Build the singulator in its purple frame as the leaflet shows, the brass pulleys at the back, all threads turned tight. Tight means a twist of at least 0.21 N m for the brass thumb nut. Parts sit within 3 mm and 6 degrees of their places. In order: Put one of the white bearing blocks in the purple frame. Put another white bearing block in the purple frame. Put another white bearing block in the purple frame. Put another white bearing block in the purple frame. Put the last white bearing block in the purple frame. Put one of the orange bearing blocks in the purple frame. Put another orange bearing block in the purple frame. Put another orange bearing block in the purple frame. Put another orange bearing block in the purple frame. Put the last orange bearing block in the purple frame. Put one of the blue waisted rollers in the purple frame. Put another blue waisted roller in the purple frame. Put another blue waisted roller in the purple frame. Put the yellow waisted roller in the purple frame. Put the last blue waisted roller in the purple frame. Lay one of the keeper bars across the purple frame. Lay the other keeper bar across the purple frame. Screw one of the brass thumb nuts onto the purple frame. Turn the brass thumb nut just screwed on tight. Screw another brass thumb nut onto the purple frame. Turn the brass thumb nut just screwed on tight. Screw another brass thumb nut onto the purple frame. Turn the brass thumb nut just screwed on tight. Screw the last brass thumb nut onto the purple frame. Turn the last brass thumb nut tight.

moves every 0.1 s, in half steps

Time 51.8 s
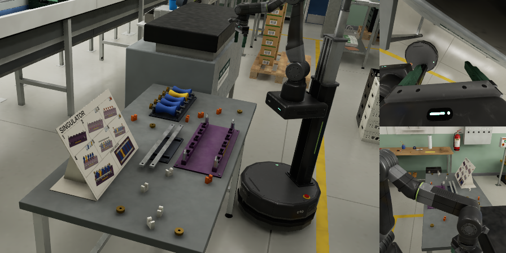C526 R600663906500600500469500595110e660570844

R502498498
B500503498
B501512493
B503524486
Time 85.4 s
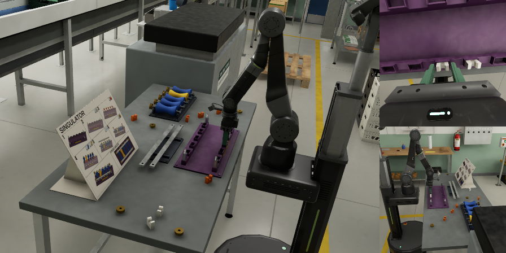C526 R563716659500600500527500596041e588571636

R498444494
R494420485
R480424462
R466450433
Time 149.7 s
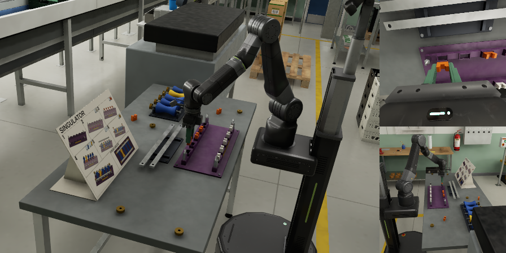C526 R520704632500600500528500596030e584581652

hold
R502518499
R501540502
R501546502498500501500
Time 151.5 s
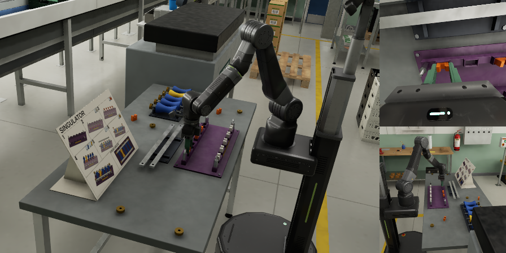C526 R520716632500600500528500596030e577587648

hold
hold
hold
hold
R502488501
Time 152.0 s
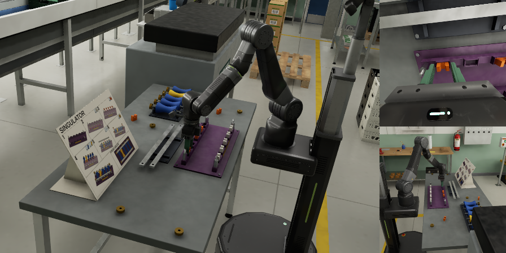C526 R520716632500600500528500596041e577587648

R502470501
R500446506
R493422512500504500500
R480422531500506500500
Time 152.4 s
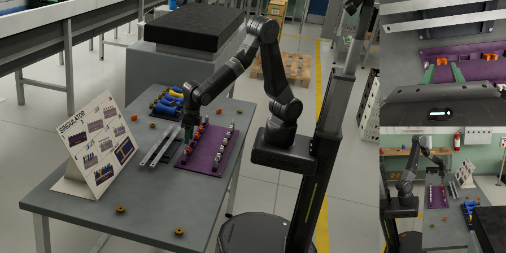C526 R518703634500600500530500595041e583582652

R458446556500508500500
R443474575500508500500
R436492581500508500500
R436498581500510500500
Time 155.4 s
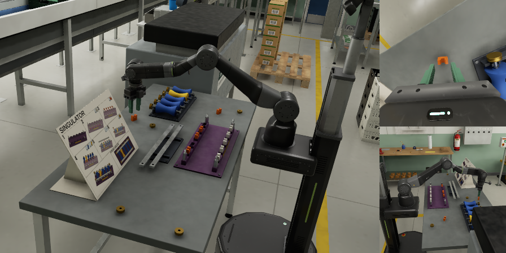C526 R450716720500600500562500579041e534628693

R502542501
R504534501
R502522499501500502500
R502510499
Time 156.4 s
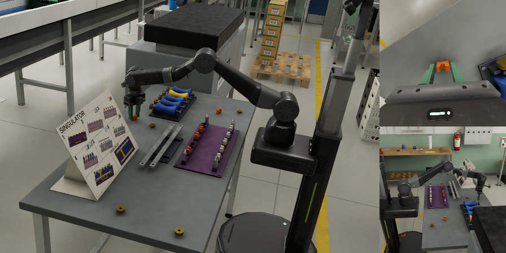C526 R450724720500600500562500579030e532631693

hold
hold
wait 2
R502480501
R502456501
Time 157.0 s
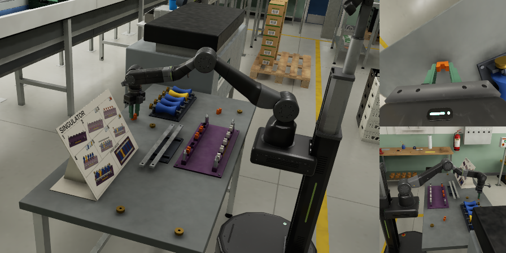C526 R450721720500600500562500579030e533631693

R502426499500496500500
R507408496500494500500
R525410480500492500500
R545424462500490500500
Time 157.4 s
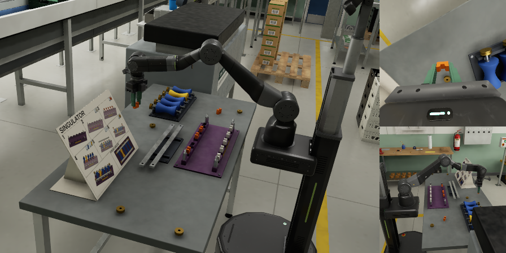C526 R453703717499600500558500582030e538620692

R561448445500490500500
R571472435499490498500
R577488429499490498500
R579496429500490500500
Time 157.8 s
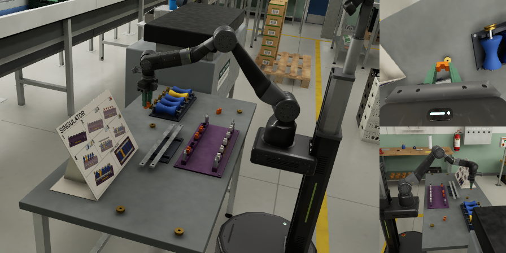C526 R469698702500600500551500586030e550603684

R577498429500490500500
R577498429499490498500
R577498429499490498500
R580498431500490500500
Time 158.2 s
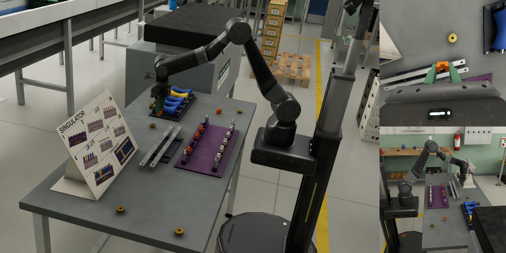C526 R486698687500600501544500590030e562591677

R580498431500490500500
R577498429498490499500
R577498429498492499500
R578498431500492500500
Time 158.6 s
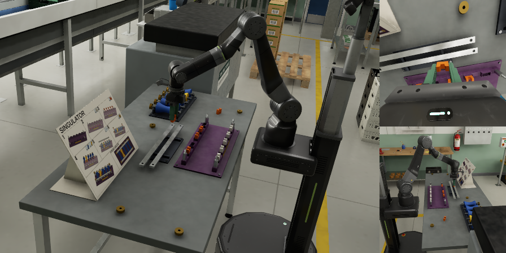C526 R503698671500600500538500593030e575583670

R578498431500490500500
R577500429500490500500
R576506432499490498500
R571514437499490498500
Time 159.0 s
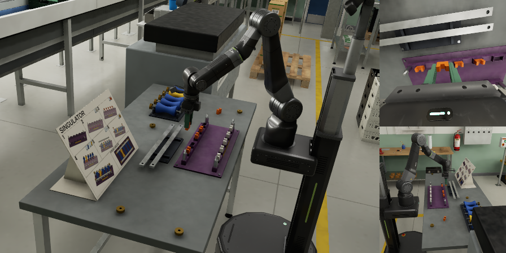C526 R518699657500600501531499595030e586578664

R550524456498492501500
R529528477498496501500
R512518492
hold
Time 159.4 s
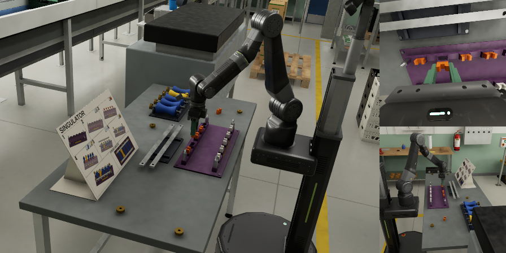C526 R525704650500600500528500596030e588577661

hold
hold
hold
R502520501
R502542501
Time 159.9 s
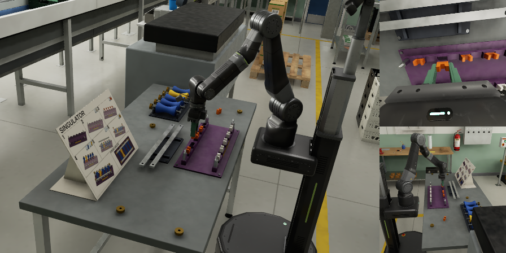C526 R525707650500600500528500596030e586578661

R502548499
R500540500500498500500
R502532501
R502524501500500500500
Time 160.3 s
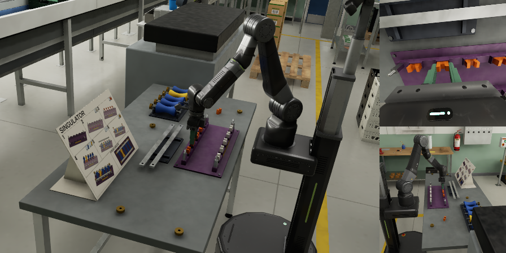C526 R525716650500600500527500596030e580582658

R502512501
hold
hold
R502500501
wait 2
R502500501500500500511
hold
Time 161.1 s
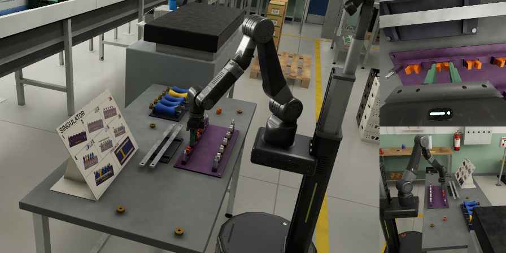C526 R525717650500600500527500596030e579583657

hold
hold
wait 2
R501486502
R501466502
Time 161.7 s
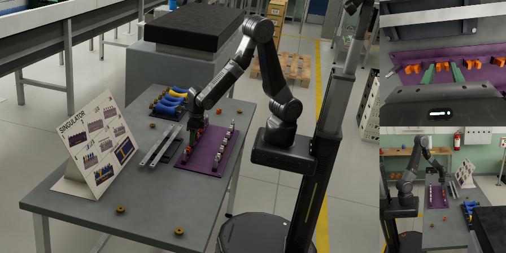C526 R525717650500600500527500596041e579582657

R504442507500502500500
R508418519500504500500
R517420543500506500500
R528448575500508500500
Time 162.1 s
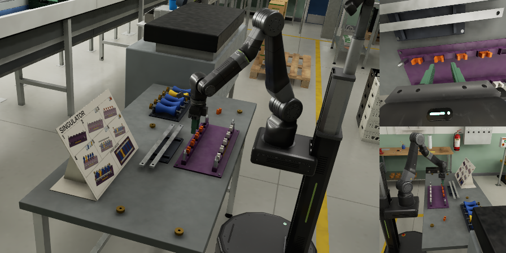C526 R527701655500600500530500595041e591576664

R535478598500510500500
R537494604500510500500
R537498604500510500500
R537500606502510499500
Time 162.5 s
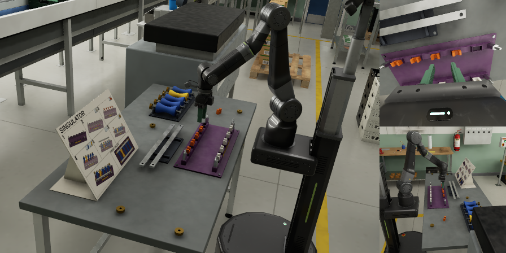C526 R533698674500600500536500593041e598572674

R537500606502508499500
R537500606502508499500
R537500606502510499500
R537500604500510500500
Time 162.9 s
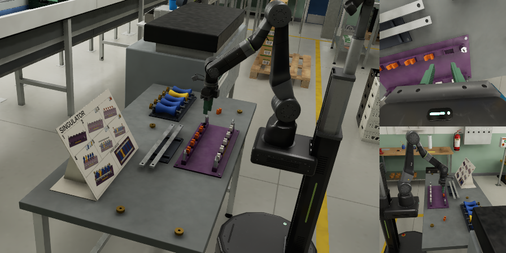C526 R542698700500600500544500590041e602570682

R535500604500510500500
R536500606502510499500
R536500606504510499500
R537500606502508499500
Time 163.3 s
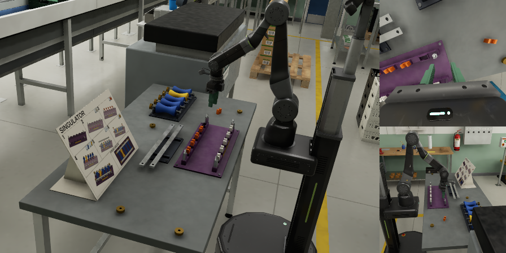C526 R550698723500600499551501586041e603571690

R537500606502508499500
R536500606502510499500
R535504604502510499500
R535508604502510499500
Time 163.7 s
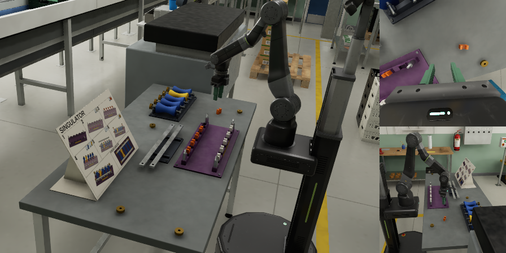C526 R558698747500600499556501583041e601572700

R532524595502510499500
R526552576502508499500
R517566549502508499500
R509560522
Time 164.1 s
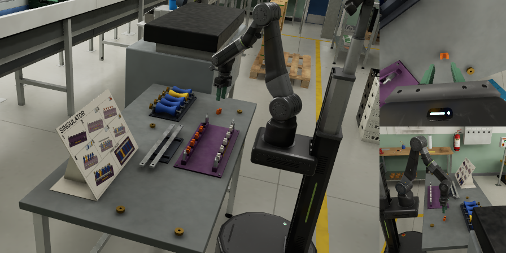C526 R564708763500600499562501578041e595578713

R501540504502502499500
R501516498
R501504498
hold
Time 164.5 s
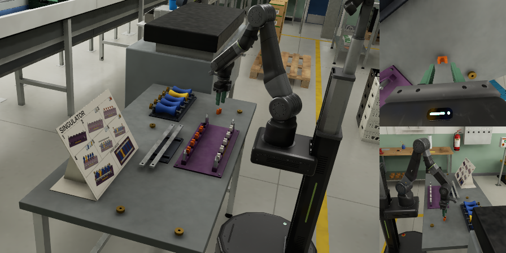C526 R564713764500600500563500578041e592580716

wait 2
R501498498
hold
R501498496
hold
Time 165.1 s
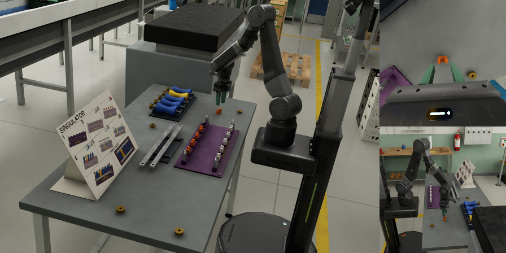C526 R564713764500600500563500578041e592580716

hold
hold
R499512498
R499528496
R499540498
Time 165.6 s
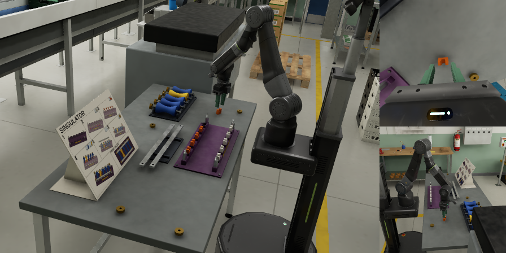C526 R563717764500600500563500578041e590581718

R499542498
R501534498
R501522498
R502510499
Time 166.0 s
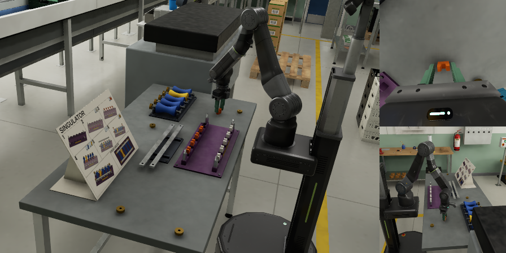C526 R563724764500600500563500578041e585585722

hold
hold
R501498498502502499460
hold
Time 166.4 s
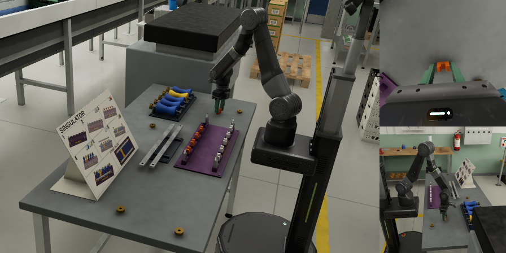C526 R564724764500600500563500577041e585586722

R499498498501500502500
hold
R501500498500500500500
hold
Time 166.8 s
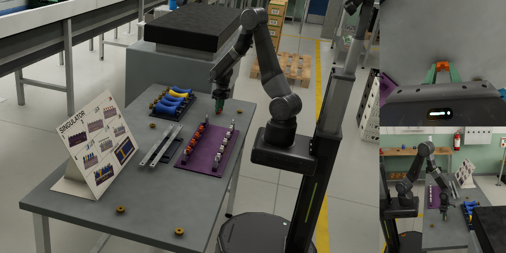C526 R563724764500600500563500577030e585585722

hold
hold
R502482499
R502460499
R501432498500496500500
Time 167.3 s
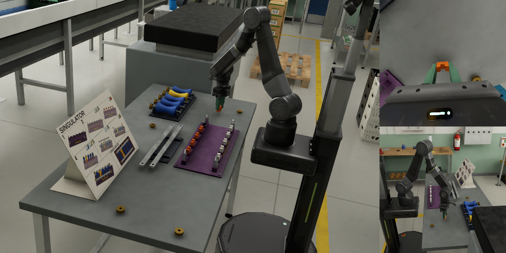C526 R564720764500600500563500577030e588583720

R498414494500492500500
R493412475500488500500
R483422451500486500500
R475446428500486500500
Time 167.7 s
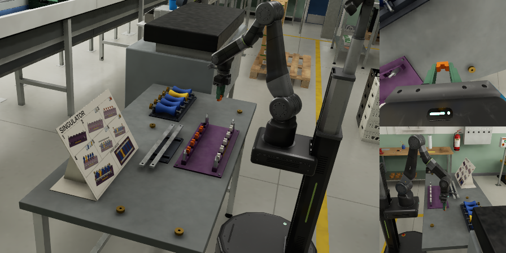C526 R561700756500600501555499583030e598575707

R468470413500484500500
R465488408498484501500
R464496406498486501500
R464500406498486501500
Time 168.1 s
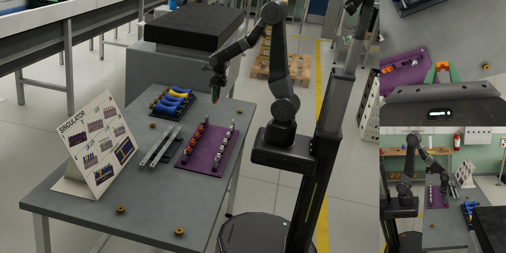C526 R554698739500600501547499588030e601572696

R464500406498484501500
R464502406500484500500
R462502407500486500500
R463508409498486501500
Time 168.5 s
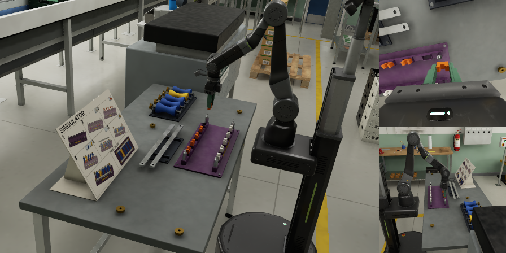C526 R546698718500600501536499593030e601571688

R467518416498486501500
R476526440498490501500
R488528468498494501500
R497518488
